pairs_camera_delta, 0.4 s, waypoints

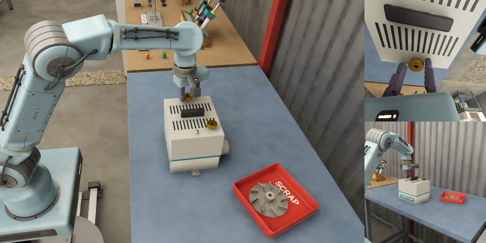R 4 -76 888, -3 73 68, -85 33 -40, 39. Base. Camera 715, 3 -73 -68

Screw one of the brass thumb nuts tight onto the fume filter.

position x=+3 y=+2 z=-2 rotation rx=+0.4 ry=-8.8 rz=-8.2 grip=-39 | base forward=+0 left=+0 turn_left=+0.0
